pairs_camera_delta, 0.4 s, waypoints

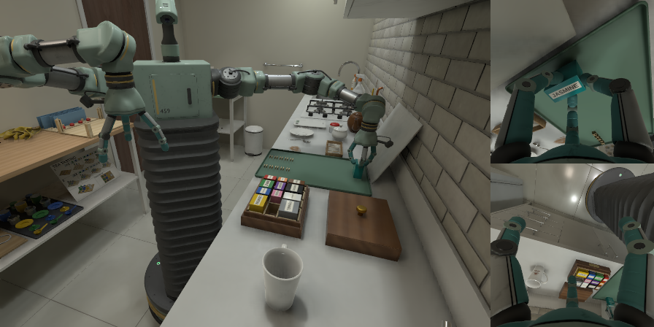R -292 -45 650, -1 90 44, 49 -38 79, 142, tips 0 -82 146, 71 41 146, -71 41 146. L 489 -1 1063, -2 90 43, -32 41 -86, 33, tips 0 23 146, 22 -12 146, -22 -12 146. Base. Camera 533, 1 -90 -44

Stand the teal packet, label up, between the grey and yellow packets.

R: position x=+0 y=+0 z=+0 grip=-1 thumb thumb_x=+0 thumb_y=+0 thumb_z=+0 index index_x=+0 index_y=+0 index_z=+0 middle middle_x=+0 middle_y=+0 middle_z=+0 | L: position x=-6 y=-54 z=-33 rotation rx=-0.1 ry=+0.0 rz=+0.0 grip=-15 thumb thumb_x=+0 thumb_y=-8 thumb_z=-3 index index_x=-13 index_y=+6 index_z=-5 middle middle_x=+13 middle_y=+6 middle_z=-5 | base forward=+0 left=+0 turn_left=+0.0
